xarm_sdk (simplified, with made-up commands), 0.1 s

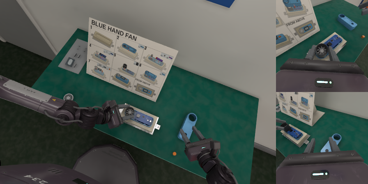R 414 -292 118, 67 47 -57, 58 -82 0, 48. L 403 -18 75, 55 -57 -61, -72 -69 0, 43. Base. Camera 227 -87 776, 38 9 -92, 38 -92 6
right.set_servo_cartesian([414.0, -292.2, 118.4, -179.6, -55.3, 34.8])
right.set_gripper_position(367)
left.set_servo_cartesian([403.2, -17.8, 75.2, -180.0, -52.8, -46.1])
left.set_gripper_position(336)
base.move(0.0, 0.0, 0.0)

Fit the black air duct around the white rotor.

right.set_servo_cartesian([414.1, -292.2, 118.3, -179.6, -55.3, 34.8])
left.set_servo_cartesian([402.6, -17.0, 69.6, -179.9, -52.7, -46.1])
left.set_gripper_position(299)
base.move(0.0, -0.1, 0.0)
